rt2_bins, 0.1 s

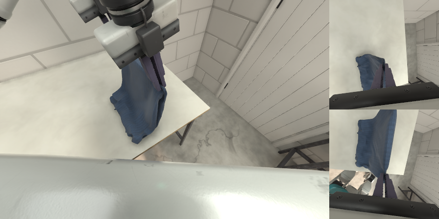R 366 31 247, 14 -18 -97, 60 -77 22, 7. L 552 176 245, 14 -18 -97, 60 -77 23, 8. Base. Head 3 57. Camera 140 4 468, 54 3 -84, 5 -100 0

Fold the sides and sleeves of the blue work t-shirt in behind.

0 129 127 137 124 124 128 247 130 126 137 125 126 128 242 128 128 128 128 128
